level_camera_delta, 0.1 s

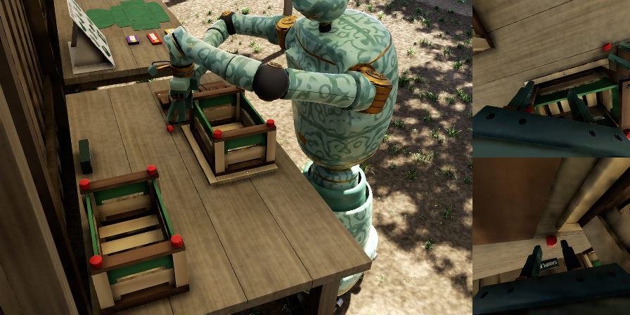R -225 837 1398, -37 70 -62, 77 -14 -62, 38. L -151 673 1172, 1 100 0, 17 0 98, 66. Base. Camera 869, 0 59 81, 100 0 0

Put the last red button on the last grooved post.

R493513488500499500500 L500500500 B500500500
